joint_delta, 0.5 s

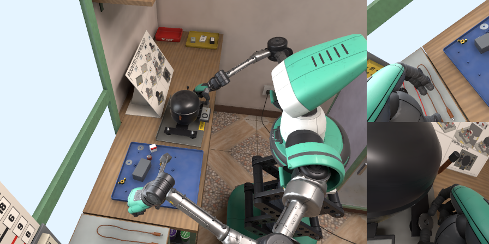R joints 101 89 -102 132 46 -71 83, 455 -342 846, 1 5 -100, 86 -51 -2, 13, tips 17 27 107, 18 65 108, 6 45 64, -10 42 57, -22 41 52. L joints 99 68 -69 90 88 -82 20, 562 343 1002, -21 -12 -97, -98 9 20, 40, tips 15 -19 124, 24 -74 125, 7 -74 125, -10 -40 66, -21 -39 60. Torso joints 189. Base. Camera 393 747 1848, 9 -68 -73, -99 -14 0

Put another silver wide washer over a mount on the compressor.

R498499500498499502500487t500504499i501495498m500500500r500500500l500500501 L500500500500500500500499t500500500i500500500m500500500r500499500l500500500 B500500500
